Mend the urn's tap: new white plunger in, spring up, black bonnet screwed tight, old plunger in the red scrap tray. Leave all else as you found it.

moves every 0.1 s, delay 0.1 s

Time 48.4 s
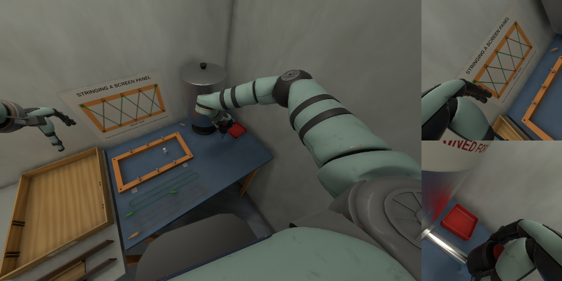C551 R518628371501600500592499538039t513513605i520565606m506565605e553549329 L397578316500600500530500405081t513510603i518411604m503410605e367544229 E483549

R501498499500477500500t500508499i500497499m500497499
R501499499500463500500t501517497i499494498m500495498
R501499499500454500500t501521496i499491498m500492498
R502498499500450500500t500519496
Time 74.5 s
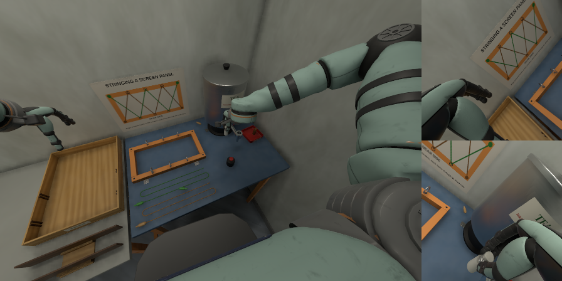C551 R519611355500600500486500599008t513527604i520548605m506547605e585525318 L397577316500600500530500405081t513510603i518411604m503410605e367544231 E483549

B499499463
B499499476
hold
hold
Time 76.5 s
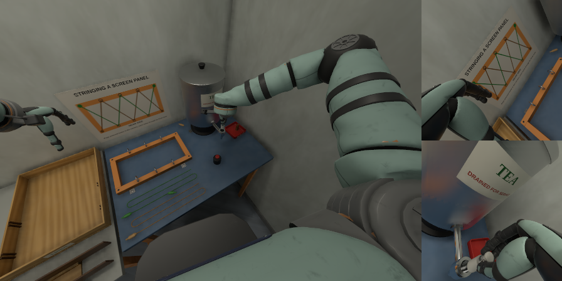C551 R516618369500600500526500597008t513527605i520548605m505547605e569532326 L397577316500600500530500405081t513510603i518411604m503410605e367544229 E483549

R501501500
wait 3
R501499499
hold
hold
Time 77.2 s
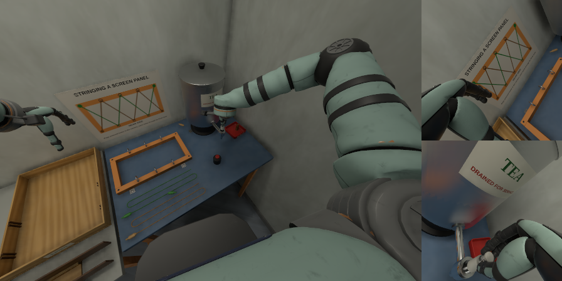C551 R516618370500600500526500597008t513527605i520548605m505547605e569532326 L397577316500600500530500405081t513510603i518411604m503410605e367544229 E483549

R501498498
hold
hold
R501500499501500501500
R501501499502500501500
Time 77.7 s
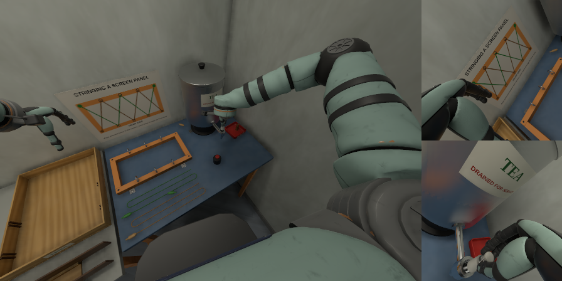C551 R516618369500600500526500597008t513527605i520548605m505547605e569532326 L397577316500600500530500405081t513510603i518411604m503410605e367544229 E483549

R502502499502500502500
R502502499502500502500t500509497i499493497m500498499
R501503499502500501500
R501506500
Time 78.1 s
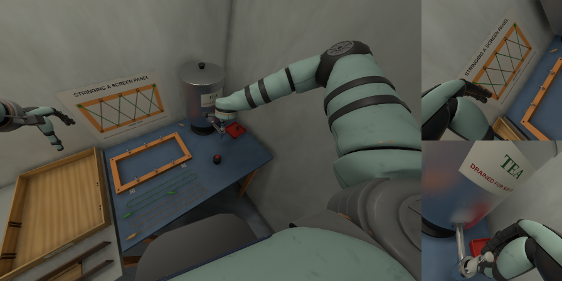C551 R517620369497600503526498597008t512527604i520547605m505547605e570533326 L397577316500600500530500405081t513510603i518411604m503410605e367544229 E483549

R501509500
R501510499
R501511499
R501511499
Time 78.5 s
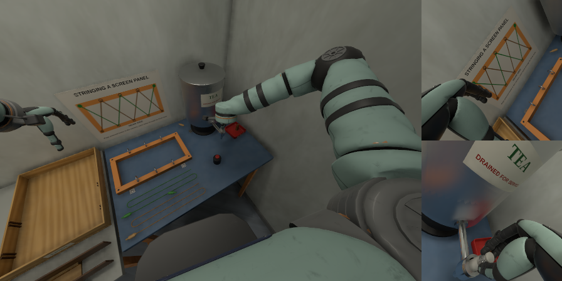C551 R517624370497600504526497597008t511527604i520547605m505547605e569537327 L397577316500600500530500405081t513510603i518411604m503410605e367544229 E483549

R501507499
R501503499
Rt503509498
hold
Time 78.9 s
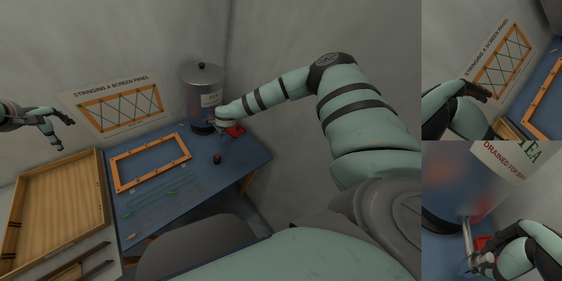C551 R517628370497600504526497597008t511527604i520547605m505547605e569539328 L397577316500600500530500405081t513510603i518411604m503410605e367544229 E483549

hold
R500498500500500499500
R499498500499500497500
R499499499
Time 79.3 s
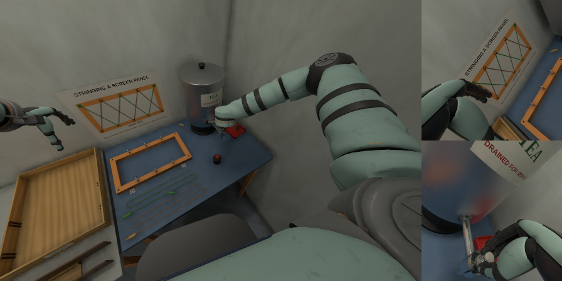C551 R517628370498600504526497597008t512527605i520547605m505547605e568539328 L397577316500600500530500405081t513510603i518411604m503410605e367544229 E483549

R500500499500500499500
hold
hold
hold
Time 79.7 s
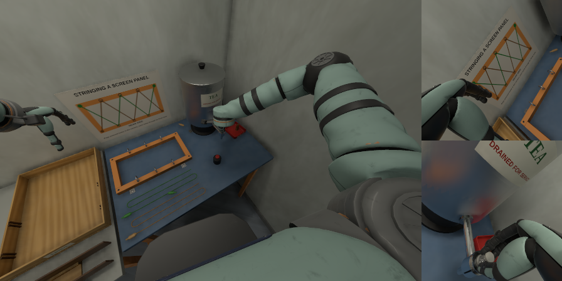C551 R516628370501600503526497597008t512527605i520547605m505547605e567538328 L397577316500600500530500405081t513510603i518411604m503410605e367544229 E483549

Rt502507498i499495498
Rt501502500i500498500m500499500
Rt500499500i500501500m500501500
Rt500499500i500501500m500502500
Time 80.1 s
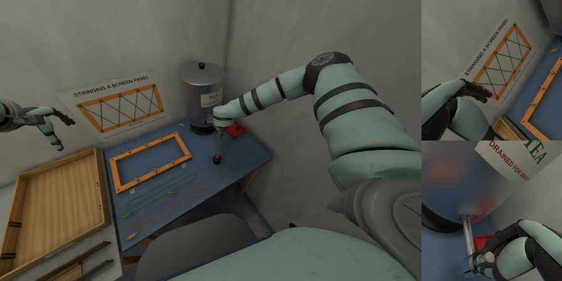C551 R516628370501600503526497597009t512526605i521548605m505547605e567538328 L397577316500600500530500405081t513510603i518411604m503410605e367544229 E483549

Rt500498500i500502500m500502500
R501498500t500498500i500503500m500503500
R501491499t500495500i500507500m500507500
R501483499499500500500t501490500i500512500m500512500
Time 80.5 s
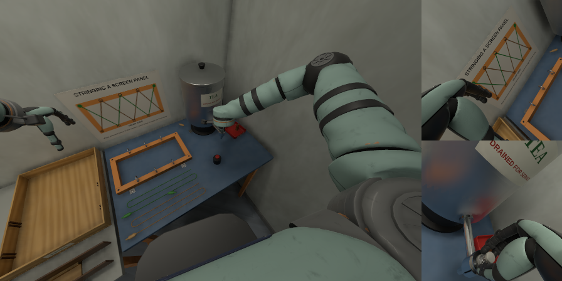C552 R516627370501600503526497597014t512524605i521550605m505550605e567538328 L397577316500600500530500405081t513510603i518411604m503410605e367544229 E483549

R501480499t501486500i500516500m500516500
R501480499498500501500t501484499i499518500m500518500
R501481499t500489500
R501484499
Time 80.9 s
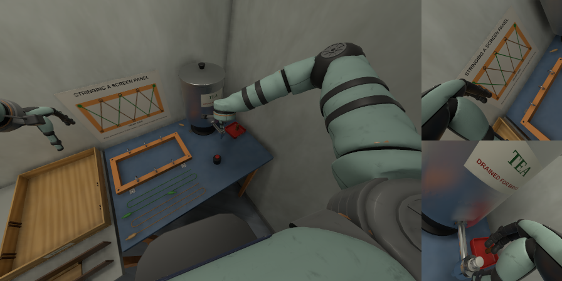C551 R517619370500600501526500597047t513509605i520569605m505569605e569532326 L397577316500600500530500405081t513510603i518411604m503410605e367544229 E483549

R501491499t500498500
hold
hold
R499494494500496500500t500497500i500503500m500503500
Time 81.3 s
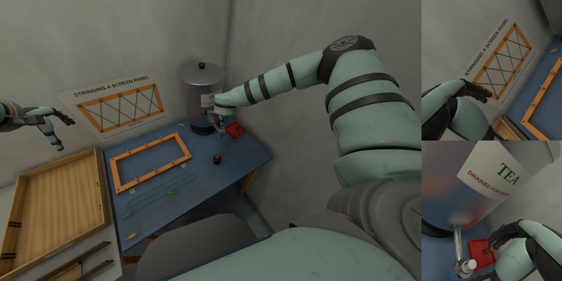C551 R516616370500600500526500597055t512505605i520573605m505573605e570531326 L397577316500600500530500405081t513510603i518411604m503410605e367544229 E483549

R498490488500490500500t500492500i500508500m500508500
R498489485500486500500t500487499i500511500m500513500
R497490483499484500500i500508500
R497493483500482500500i500506500
